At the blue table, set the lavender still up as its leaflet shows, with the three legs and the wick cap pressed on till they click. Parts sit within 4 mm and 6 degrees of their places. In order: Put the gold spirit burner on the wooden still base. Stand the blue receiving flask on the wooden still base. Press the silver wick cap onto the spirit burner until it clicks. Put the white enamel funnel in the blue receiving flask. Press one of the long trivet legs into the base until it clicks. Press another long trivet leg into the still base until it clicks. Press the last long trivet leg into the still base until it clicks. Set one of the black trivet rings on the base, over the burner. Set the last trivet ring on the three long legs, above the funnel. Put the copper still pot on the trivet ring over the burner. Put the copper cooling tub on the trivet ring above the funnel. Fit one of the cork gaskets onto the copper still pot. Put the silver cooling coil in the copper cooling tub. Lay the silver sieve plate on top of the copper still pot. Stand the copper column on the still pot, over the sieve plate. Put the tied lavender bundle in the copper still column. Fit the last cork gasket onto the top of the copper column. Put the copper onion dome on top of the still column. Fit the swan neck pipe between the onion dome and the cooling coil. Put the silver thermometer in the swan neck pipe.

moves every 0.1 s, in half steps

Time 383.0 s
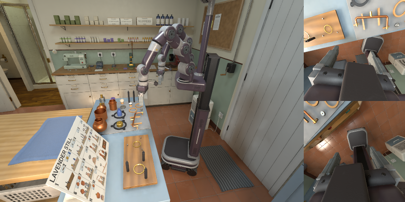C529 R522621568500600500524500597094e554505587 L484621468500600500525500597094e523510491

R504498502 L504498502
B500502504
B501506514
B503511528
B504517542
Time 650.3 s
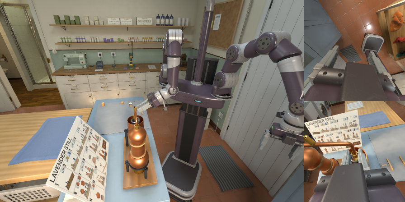C529 R479609426415550485482499598025e529513452 L634621355500600501414500551094e622514403

R492494571508502501500
R461508571519504500500
R443518560528504498500
R431526552532502491500
R422530553533498483500
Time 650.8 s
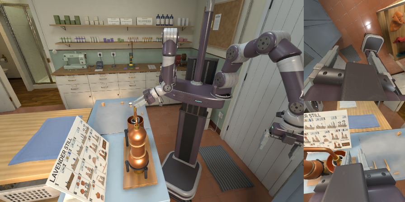C529 R470611442416554496484482597025e521512455 L634620355500600501414500551094e622514403

R419532558527492475500
R419534565520486471500
R419534571510480469500
R420534575505478472500
R424532581502476475500
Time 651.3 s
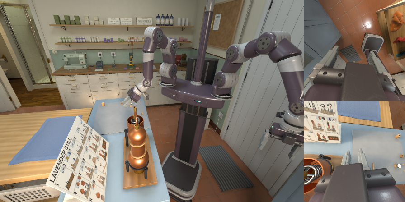C529 R449621458432574495465474590025e499511470 L634620355500600501414500551094e622514403

R429532585502476482500
R435532593509480486500
R443534600516482488500
R454536607523484486500
R467538611528486484506
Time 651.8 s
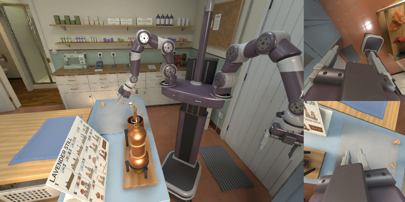C529 R433630481446584491445473579025e484516489 L634620355500600501414500551094e622514403

R480540611528488479500
R493540609527488475509
R504540608522486469500
R510540602517486467510
R509530578510488476500
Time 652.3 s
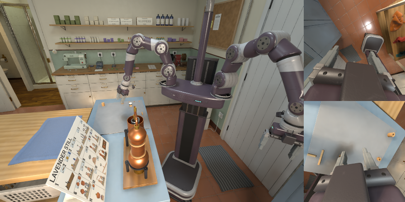C529 R432641508467594503429473565050e475522503 L633620355500600501414500551094e622514403

R507518552507492485500
R504510541504496489500
R503508537503496490500
R506508535501496490500
R504508535501494490500
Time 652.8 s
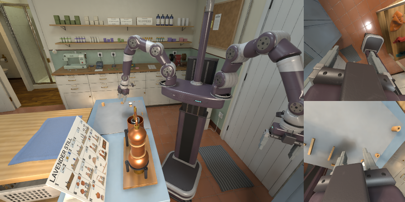C529 R433645518478597505423479560050e469524510 L633620355500600501414500551094e622514403

R504510533501496490500
R504506520
Re486496512
R501498503500498500500
Re490496505
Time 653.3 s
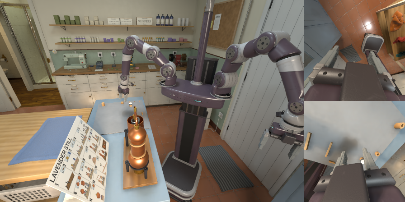C529 R434647522483598505421483559050e465525513 L633620355500600500414500551094e622514403

R504504514499498496508
R511512533497494491500
R514518548496492486500
R514520555497490484500
R521526567494488479500
